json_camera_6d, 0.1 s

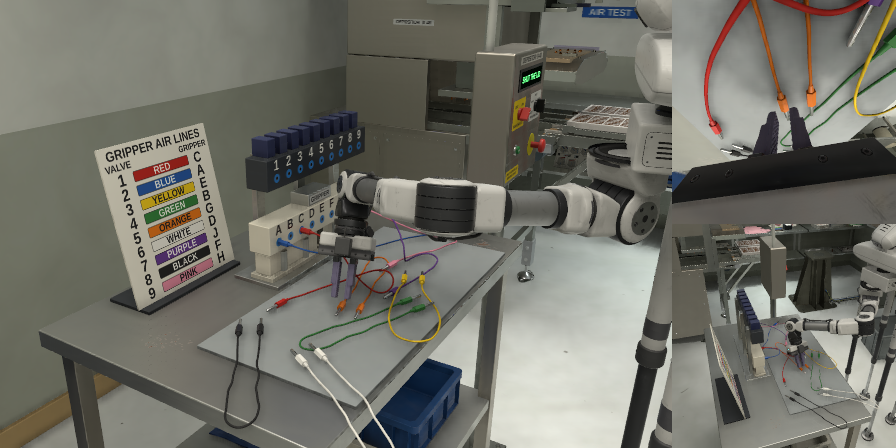R 11 142 1333, -13 99 -5, 96 11 -27, 17. Base. Camera 652, 0 -93 -35
{"arm": {"position": [0.011, 0.142, 1.333], "rotation": [0.261, 0.078, 0.962, 0.957, 0.113, -0.269], "gripper": 0.017}, "base": [0.000, 0.000, 0.000]}

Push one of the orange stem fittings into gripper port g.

{"arm": {"position": [0.012, 0.148, 1.336], "rotation": [0.261, 0.078, 0.962, 0.957, 0.113, -0.269], "gripper": 0.017}, "base": [0.000, 0.000, 0.000]}
